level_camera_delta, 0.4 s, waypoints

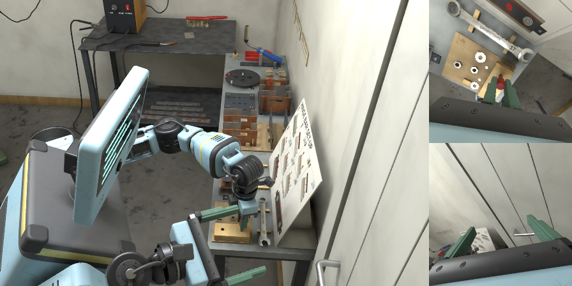R 60 567 449, 92 7 39, 36 29 -89, 110. L 97 936 811, -1 100 -1, 25 -1 -97, 16. Base. Camera 1827, 1 61 79, 100 -1 0

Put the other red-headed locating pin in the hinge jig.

L500465502500500500484 B500500500
